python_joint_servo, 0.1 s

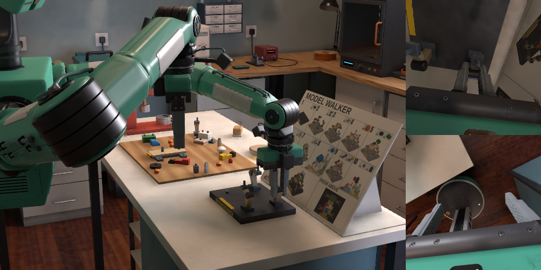R joints 133 65 -100 125 -59 103 -110, 397 -299 1110, 0 0 -100, -14 -99 0, 110. L joints 96 1 -108 57 105 -78 -26, 701 -48 859, 0 0 -100, 98 18 0, 17. Torso joints 545. Base. Camera 215 -1369 1425, 20 94 -28, 98 -21 -1
right.servo_j([2.317, 1.141, -1.753, 2.184, -1.030, 1.793, -1.922])
right.gripper.move(0.110)
left.servo_j([1.675, 0.014, -1.889, 1.000, 1.838, -1.362, -0.450])
left.gripper.move(0.017)
torso.move(0.545)
base.move(0.000, 0.000, 0.000)

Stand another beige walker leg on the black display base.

left.servo_j([1.673, 0.015, -1.890, 1.003, 1.836, -1.360, -0.448])
left.gripper.move(0.032)
